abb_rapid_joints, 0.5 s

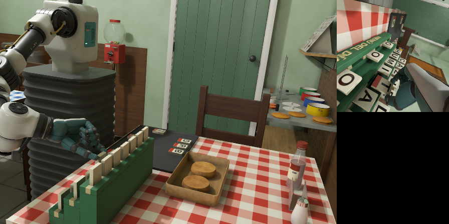R joints 2 59 51 -40 70 -4, 464 -550 151, 93 0 -37, -4 100 -9, 20, tips 15 21 124, 15 67 125, 7 45 63, -10 43 56, -22 41 51. Torso joints 340. Base. Camera 853 -1178 498, -29 91 -29, 94 33 7
MoveAbsJ [2.4,59.4,50.8,-40.2,69.9,-4.1], vmax, fine, tool0;
g_MoveTo 20.1;
Set_thumb [15.0,20.9,124.4];
Set_index [14.7,67.4,125.1];
Set_middle [6.7,44.7,63.0];
Set_ring [-10.5,43.0,55.9];
Set_little [-21.8,41.4,50.8];
Set_torso [340.0];
Set_base [0.0,0.0,0.0];

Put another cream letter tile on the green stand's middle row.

MoveAbsJ [3.5,58.8,50.1,-41.5,70.2,-3.7], vmax, fine, tool0;
g_MoveTo 4.9;
Set_thumb [15.2,29.6,123.3];
Set_index [15.7,59.4,123.2];
Set_middle [6.7,44.5,62.7];
Set_ring [-10.7,43.3,55.6];
Set_little [-21.4,41.3,50.8];
